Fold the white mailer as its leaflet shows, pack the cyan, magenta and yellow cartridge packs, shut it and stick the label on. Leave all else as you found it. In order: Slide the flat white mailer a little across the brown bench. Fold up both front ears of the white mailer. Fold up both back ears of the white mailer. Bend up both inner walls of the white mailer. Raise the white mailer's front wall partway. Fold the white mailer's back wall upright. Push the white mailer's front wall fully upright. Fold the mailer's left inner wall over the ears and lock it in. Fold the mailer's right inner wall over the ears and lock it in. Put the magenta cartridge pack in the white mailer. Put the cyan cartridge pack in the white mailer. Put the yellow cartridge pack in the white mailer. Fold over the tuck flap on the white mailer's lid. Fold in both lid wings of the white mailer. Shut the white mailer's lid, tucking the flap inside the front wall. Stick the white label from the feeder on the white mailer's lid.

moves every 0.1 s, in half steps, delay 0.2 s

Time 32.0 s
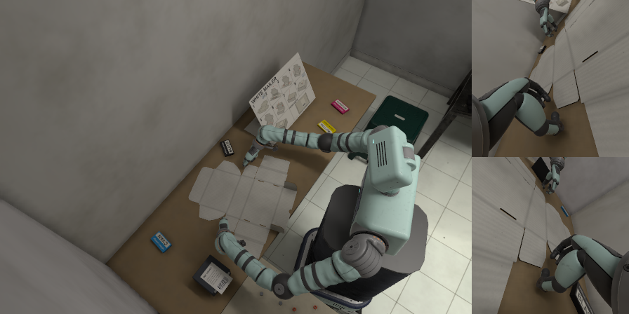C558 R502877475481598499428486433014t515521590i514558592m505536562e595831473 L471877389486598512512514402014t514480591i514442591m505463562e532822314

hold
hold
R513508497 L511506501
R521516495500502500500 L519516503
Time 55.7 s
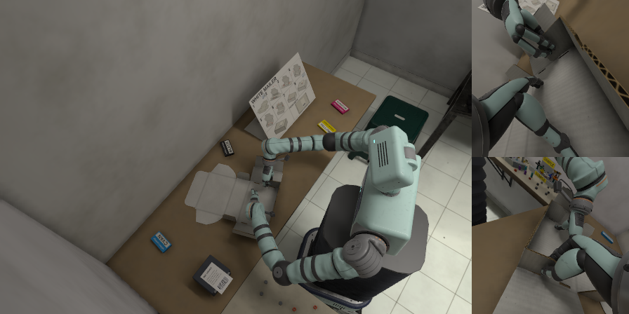C558 R528870442519598493449504414000t510530604i516539604m503544604e600833475 L509881417499600501508501400081t513531589i518390590m504388590e533825326

R502494501t500499500i500502501m500502500 Li500500499
R495478502t500499500i500502500m500503500 Lt500499500m502514506
R489458504t500497500i500503500m500504500 Lm502515506
R483446507501502503500t501491500i500515500m500510501e480480508
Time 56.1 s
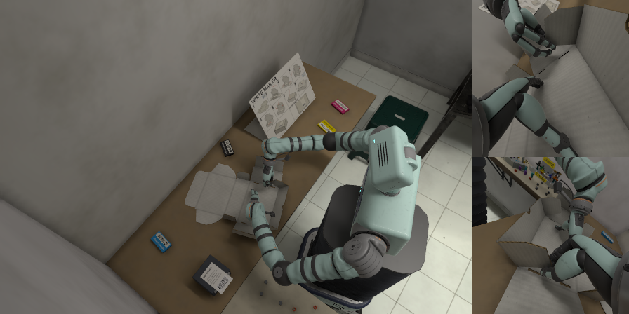C558 R527868442519598493449504414002t510529604i516541605m503546604e600832476 L509881418499600501508501400081t513531589i518391590m504388590e533825326

R476442508502502505500t502492500i500516500m500510501e479480505 Lm501515507
R468442511505504512500t502495500i501512500
R454444515509506518500i501506500 Lt500499502
R439466524509504518500
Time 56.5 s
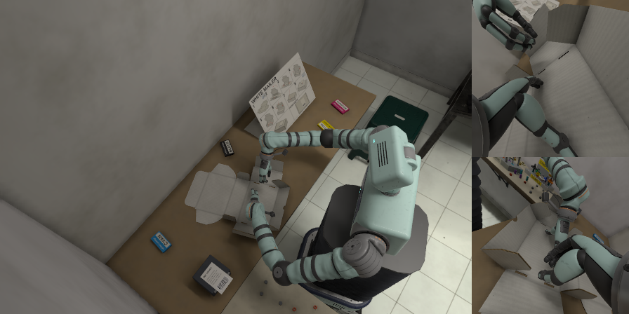C558 R522856444514599494447503415022t512521605i517556605m503556605e595828478 L509881418499600502508502400081t513531588i518391589m504389590e533825326

R428498529506502514500
R423516529504500511500
R421520530504500511500
R445516522 Lm501514507
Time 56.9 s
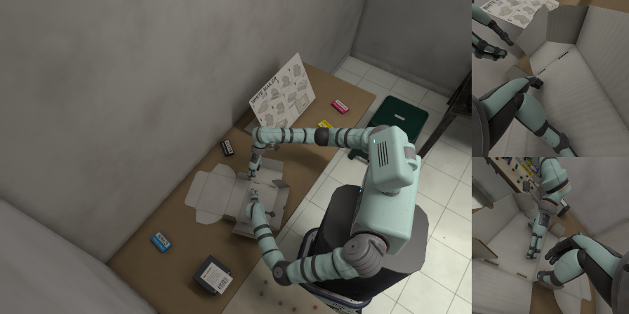C558 R506854450504600499446501416024t512521605i517558605m503557605e586822474 L509881418499600502507502400081t513531589i518391589m504390590e533825326

hold
R499500502503500504500
hold
hold
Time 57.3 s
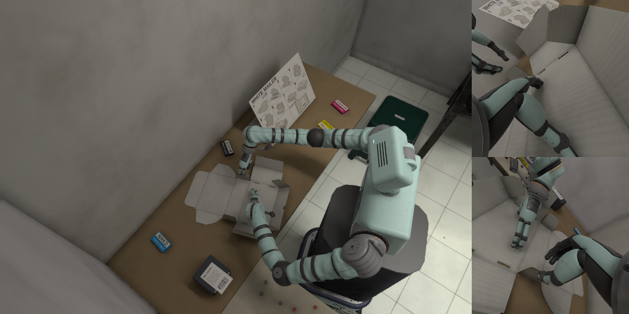C558 R499856453500600500446500416024t512521605i517558605m503557605e581818471 L509881418499600502507502400081t513531589i518391589m504390591e533825326

R498508499
R495520502500498500500
R496526504500496500500
R496528503500496500500
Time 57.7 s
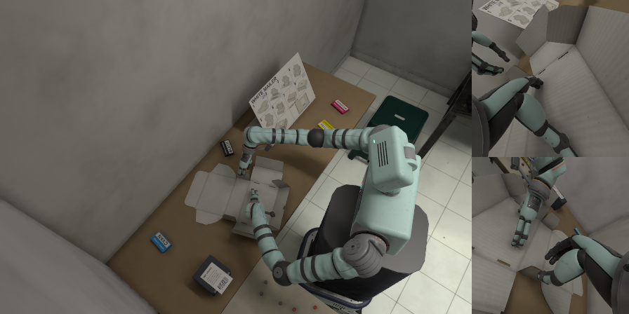C558 R498858453500600500446500416024t512521605i517558605m503557605e580818470 L509881418499600502507502400081t513531589i518391589m504390591e533825326

R496528503500496500500 Lm501513507
R496526504500496500500
R496518503500496500500
R500506500 Lm500513507
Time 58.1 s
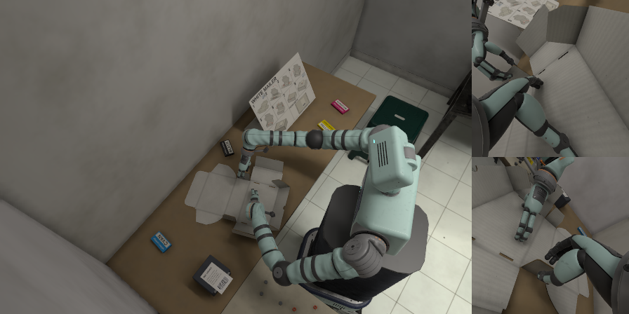C558 R497865454500600500449500414024t512521605i517558605m503557605e578817468 L509881418499600502507502400081t513531589i518391589m504390591e533825326

Lt501500500
hold
Rt500502500
Rt500506500i500496500m500496500
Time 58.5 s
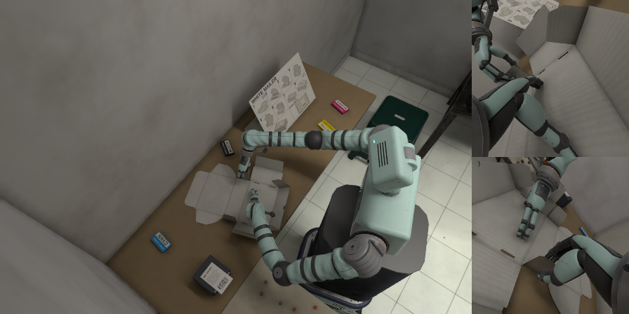C558 R497866454500600500450500413024t512521605i517558605m503557605e578816467 L509881418499600502507502400081t513531589i518391589m503390591e533825326

hold
Rt500505500i500496500m500496500
Rt500505500i500496500m500496500
Rt500504500i500496500m500496500
Rt500505500i500495500m500496500 Lm501512506
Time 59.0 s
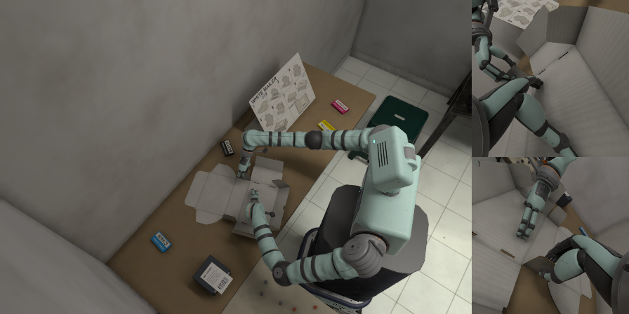C558 R497866454500600500450500413014t513527605i517554605m503553605e578816467 L509881418499600502507502400081t513531589i518391589m503390591e533825326

Rt500505500i500495500m500496500
Rt500505500i500495500m500496500
Rt500505500i500495500m500496500 Lt500499501
Rt500500499i500495500m500501500 Lm500512506
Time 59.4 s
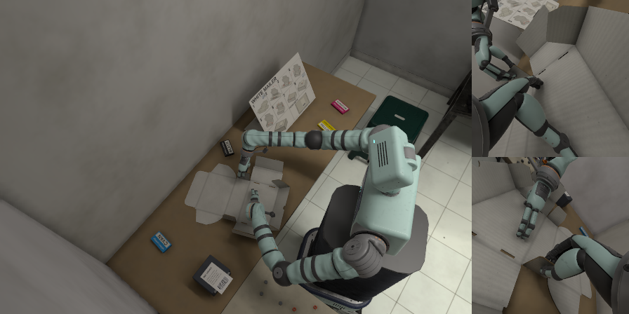C558 R497866454500600500450500413004t513532605i517548605m503549605e578816467 L509881418499600502507502400081t513531589i518391589m504390591e533825326

Rt500504499i500499500m500499500
Rt501511496i500495497m500497498
Rt502518493i500491495m501494497
Rt503520492i499489495m501493497 Lm500511506
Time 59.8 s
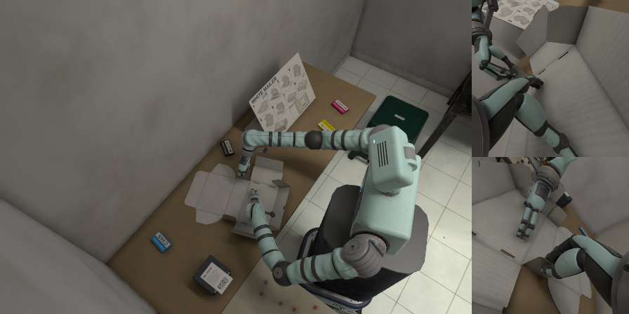C558 R497866454500600500450500413001t512533605i517545606m503548605e578816467 L509881418499600502507502400081t513531589i518391589m503390591e533825326

hold
Rt503518492
Ri500489495m500493497
R500498500
